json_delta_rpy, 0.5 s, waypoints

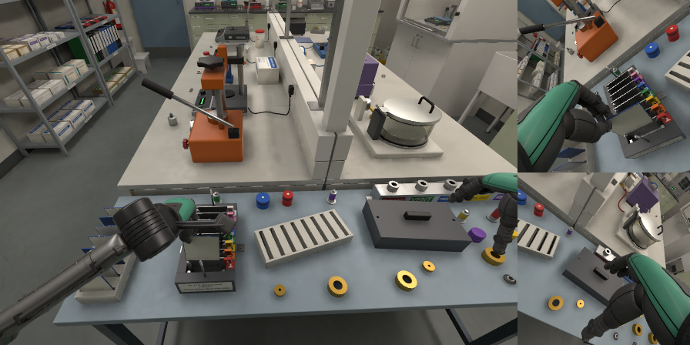R 360 -424 276, 0 1 -100, 100 0 0, 96, tips 15 -12 123, 21 106 124, 4 106 125, -13 107 122, -28 104 102. L 399 135 198, 7 4 -100, -100 -5 -7, 0, tips 14 -41 124, 23 -53 125, 5 -54 125, -10 -43 56, -22 -42 50. Base. Head -2 41. Camera 85 -3 649, 75 -3 -66, -4 -100 0

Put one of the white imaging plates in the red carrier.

{"right": {"position": {"x": 0.2, "y": -0.3, "z": 0.0}, "thumb": {"thumb_x": 0.0, "thumb_y": 0.1, "thumb_z": 0.0}, "index": {"index_x": 0.0, "index_y": -0.1, "index_z": 0.0}, "ring": {"ring_x": 0.0, "ring_y": -0.1, "ring_z": 0.0}}, "left": {"position": {"x": 6.5, "y": -0.7, "z": -9.8}, "rotation": {"roll": -0.5, "pitch": 0.1, "yaw": 1.4}, "thumb": {"thumb_x": 2.3, "thumb_y": -18.5, "thumb_z": -7.3}, "index": {"index_x": -1.5, "index_y": 9.3, "index_z": -3.9}, "middle": {"middle_x": 0.0, "middle_y": 7.5, "middle_z": -4.0}, "ring": {"ring_x": -0.1, "ring_y": -0.2, "ring_z": -0.1}, "little": {"little_x": 0.7, "little_y": 0.8, "little_z": 0.7}}, "base": {"forward": 0.0, "left": 0.1, "turn_left": 0.0}}
